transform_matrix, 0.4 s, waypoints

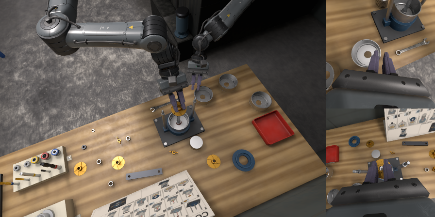R 627 -63 223, 64 0 -77, 0 -100 0, 19. L 493 86 69, 56 -32 -76, -50 -87 0, 16. Base. Camera 884 -183 821, -42 9 -90, 36 93 -7
right matrix: 0.766 0.000 0.642 0.627 0.003 -1.000 -0.004 -0.063 0.642 0.004 -0.766 0.223; gripper: 0.019
left matrix: 0.660 -0.500 0.560 0.493 -0.383 -0.866 -0.321 0.086 0.646 -0.003 -0.763 0.069; gripper: 0.016
base: 0.000 0.000 0.000

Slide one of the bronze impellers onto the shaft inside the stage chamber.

right matrix: 0.762 -0.001 0.647 0.627 -0.001 -1.000 -0.001 -0.063 0.647 0.000 -0.762 0.177; gripper: 0.000
left matrix: 0.660 -0.500 0.560 0.505 -0.383 -0.866 -0.322 0.077 0.646 -0.003 -0.763 0.036
